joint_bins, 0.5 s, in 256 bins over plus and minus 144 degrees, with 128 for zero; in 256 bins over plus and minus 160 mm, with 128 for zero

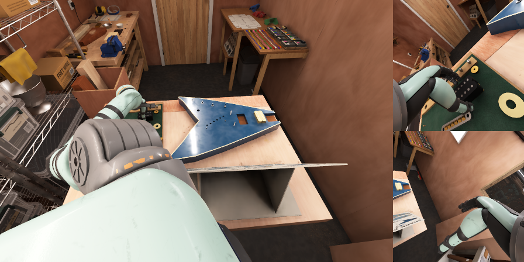R joints 147 41 -86 88 -103 109 -138, 340 38 574, 0 0 -100, 100 0 0, 81, tips 13 -10 103, 18 89 104, 3 90 105. L joints -37 39 45 97 53 -74 57, 107 716 43, 0 0 -100, -34 -94 0, 55, tips 13 -5 104, 20 -73 105, 6 -73 105. Torso joints 434. Base. Head 60 49. Camera 30 71 604, 33 57 -75, 87 -50 0

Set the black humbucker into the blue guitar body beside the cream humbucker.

128 128 128 128 128 128 128 255 128 128 128 128 128 128 128 128 128 128 128 128 128 128 128 128 140 128 124 128 128 132 128 128 132 128 128 128 128 128 128 128
